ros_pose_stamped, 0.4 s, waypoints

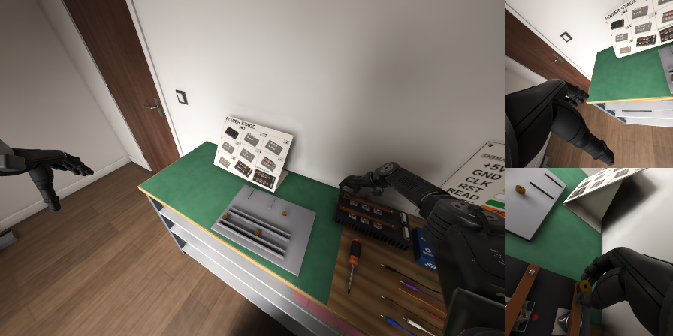R 578 -495 83, 0 0 -100, 82 57 0, 17, tips 12 24 105, 20 53 105, 6 53 105, -8 34 55, -18 33 49. L 425 331 404, 0 0 -100, -100 0 0, 81, tips 13 10 103, 18 -89 104, 3 -90 105, -11 -90 102, -24 -88 86. Base. Camera 138 -11 664, 75 -10 -65, -13 -99 0
right_pose: {position: {x: 0.5782, y: -0.4951, z: 0.0831}, orientation: {x: 0.462, y: 0.887, z: 0.000, w: 0.001}}
right_gripper: {position: 0.0167}
right_thumb: {thumb_x: 0.0124, thumb_y: 0.0241, thumb_z: 0.1052}
right_index: {index_x: 0.0198, index_y: 0.0534, index_z: 0.1053}
right_middle: {middle_x: 0.0056, middle_y: 0.0533, middle_z: 0.1052}
right_ring: {ring_x: -0.0080, ring_y: 0.0338, ring_z: 0.0551}
right_little: {little_x: -0.0183, little_y: 0.0330, little_z: 0.0495}
left_pose: {position: {x: 0.4252, y: 0.3309, z: 0.4040}, orientation: {x: 0.707, y: -0.707, z: -0.001, w: 0.001}}
left_gripper: {position: 0.0806}
left_thumb: {thumb_x: 0.0126, thumb_y: 0.0104, thumb_z: 0.1033}
left_index: {index_x: 0.0177, index_y: -0.0890, index_z: 0.1043}
left_middle: {middle_x: 0.0033, middle_y: -0.0895, middle_z: 0.1053}
left_ring: {ring_x: -0.0105, ring_y: -0.0901, ring_z: 0.1021}
left_little: {little_x: -0.0237, little_y: -0.0879, little_z: 0.0857}
base: {forward: 0.0000, left: 0.0000, turn_left: 0.000}

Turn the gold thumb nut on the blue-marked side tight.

right_pose: {position: {x: 0.5777, y: -0.4954, z: 0.0826}, orientation: {x: 0.462, y: 0.887, z: 0.000, w: 0.001}}
right_gripper: {position: 0.0000}
right_thumb: {thumb_x: 0.0133, thumb_y: 0.0345, thumb_z: 0.1028}
right_index: {index_x: 0.0191, index_y: 0.0493, index_z: 0.1048}
right_middle: {middle_x: 0.0047, middle_y: 0.0492, middle_z: 0.1047}
right_ring: {ring_x: -0.0081, ring_y: 0.0336, ring_z: 0.0552}
right_little: {little_x: -0.0178, little_y: 0.0330, little_z: 0.0500}
left_pose: {position: {x: 0.4248, y: 0.3312, z: 0.4041}, orientation: {x: 0.707, y: -0.707, z: -0.001, w: 0.001}}
base: {forward: -0.0003, left: -0.0003, turn_left: 0.000}
